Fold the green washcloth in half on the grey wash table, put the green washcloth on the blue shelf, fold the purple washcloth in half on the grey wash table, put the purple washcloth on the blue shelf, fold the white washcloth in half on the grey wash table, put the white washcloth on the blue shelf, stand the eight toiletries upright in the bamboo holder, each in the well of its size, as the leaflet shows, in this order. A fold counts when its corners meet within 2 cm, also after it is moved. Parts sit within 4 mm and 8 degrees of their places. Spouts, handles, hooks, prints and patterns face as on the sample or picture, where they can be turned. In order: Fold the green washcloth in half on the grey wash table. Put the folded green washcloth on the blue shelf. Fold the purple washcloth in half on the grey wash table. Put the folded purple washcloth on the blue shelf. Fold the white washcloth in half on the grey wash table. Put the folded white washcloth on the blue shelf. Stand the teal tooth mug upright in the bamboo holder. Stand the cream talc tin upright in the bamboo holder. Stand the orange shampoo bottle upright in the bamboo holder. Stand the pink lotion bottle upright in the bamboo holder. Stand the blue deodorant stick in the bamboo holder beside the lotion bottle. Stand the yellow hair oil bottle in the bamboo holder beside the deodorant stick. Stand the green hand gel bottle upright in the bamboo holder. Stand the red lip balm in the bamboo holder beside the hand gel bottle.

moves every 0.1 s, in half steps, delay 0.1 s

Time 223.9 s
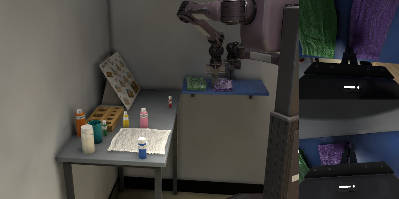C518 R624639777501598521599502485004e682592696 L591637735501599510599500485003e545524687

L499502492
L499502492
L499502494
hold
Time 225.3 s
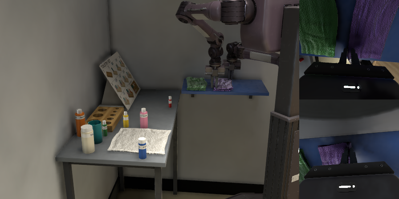C518 R624639777501598521599502485004e682592696 L591639733501600510599500485012e544525687

L499500496
L497502493
L497502493
L497500493
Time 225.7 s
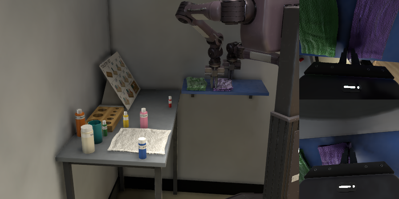C518 R624640777501598521599502485004e682592696 L590639733501600510599500485012e544525686

L495500493
L493500493
L489500492
L487500494
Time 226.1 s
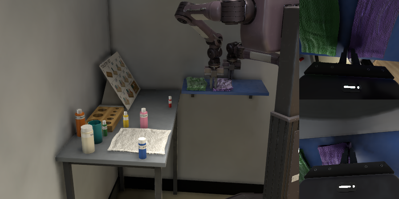C518 R624640777501598521599502485004e682592696 L589639732501599510599500485012e543525686

L489500494
L491498494
L495498495
hold
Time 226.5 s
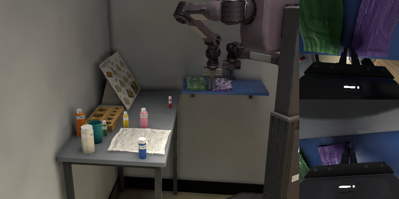C518 R624640777501598521599502485004e682592696 L587639731501599510599500485012e541525684

L498500498
hold
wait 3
R500498498500500500510 L500496498502500500503
R500498498500500500513 L500494498502500500504
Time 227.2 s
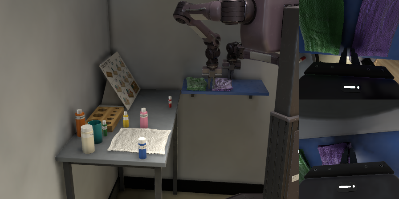C518 R624639777501598521599502485004e682592696 L586639731501599510599500485012e541525684

L500492498
R500498498500500500523 L503490496500500500506
L503486496
R500496498500500500520 L502484498500500500503e505488505
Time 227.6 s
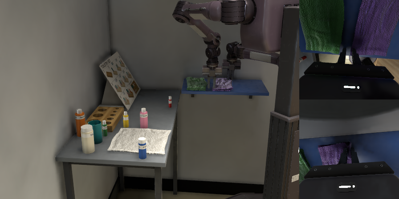C518 R624639777501598521599502485019e682592696 L586638730501599511599500485018e540524684

R498494498 L504484499
R496492497 L509484497500500500506
R491482494500500498500 L515480494
R485472494500500498503 L525476494502500498505
